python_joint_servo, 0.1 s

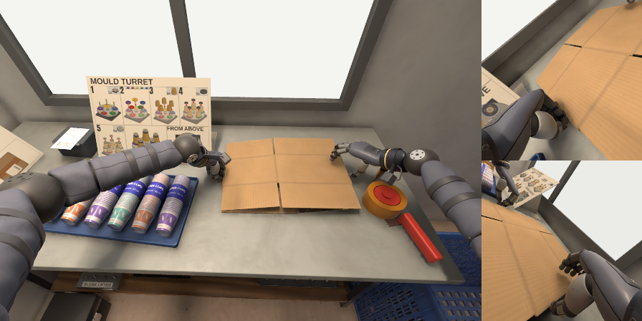R joints 43 44 -41 62 104 -45 -59, 669 -303 832, 25 26 -93, 69 62 37, 63, tips 11 6 124, 21 83 125, 4 84 125, -12 83 122, -28 85 109. L joints 66 32 -85 79 57 -48 39, 621 108 793, -12 -10 -99, -95 31 9, 0, tips 12 -44 123, 20 -48 124, 4 -48 123, -12 -49 121, -28 -53 109. Torso joints 680. Base. Head 4 46. Camera 129 4 1393, 70 4 -72, 6 -100 0
right.servo_j([0.754, 0.765, -0.715, 1.089, 1.823, -0.779, -1.029])
right.gripper.move(0.063)
right.move_thumb(0.011, 0.006, 0.124)
right.move_index(0.021, 0.083, 0.125)
right.move_middle(0.004, 0.084, 0.125)
right.move_ring(-0.012, 0.083, 0.122)
right.move_little(-0.028, 0.085, 0.109)
left.servo_j([1.143, 0.563, -1.481, 1.381, 1.002, -0.835, 0.683])
left.gripper.move(0.000)
left.move_thumb(0.012, -0.044, 0.123)
left.move_index(0.020, -0.048, 0.124)
left.move_middle(0.004, -0.048, 0.123)
left.move_ring(-0.012, -0.049, 0.121)
left.move_little(-0.028, -0.053, 0.109)
torso.move(0.680)
base.move(0.000, 0.000, 0.000)
head.move(0.062, 0.800)

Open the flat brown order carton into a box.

right.servo_j([0.737, 0.736, -0.644, 1.042, 1.931, -0.833, -1.075])
right.gripper.move(0.039)
right.move_thumb(0.032, 0.030, 0.122)
right.move_ring(-0.012, 0.084, 0.122)
left.servo_j([1.133, 0.552, -1.483, 1.372, 1.010, -0.822, 0.682])
left.move_thumb(0.018, -0.074, 0.109)
left.move_index(0.019, -0.037, 0.118)
left.move_middle(0.004, -0.043, 0.120)
left.move_ring(-0.012, -0.052, 0.122)
